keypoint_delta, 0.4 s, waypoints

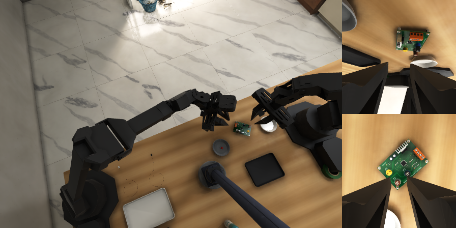R 298 642 218, -23 96 -15, -53 1 85, 15. L 194 652 217, 73 64 -24, 31 0 95, 21. Camera 735, -4 93 36, 100 4 0

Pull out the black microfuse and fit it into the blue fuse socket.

R501497500498500503502499496 L498498500499501500499501500
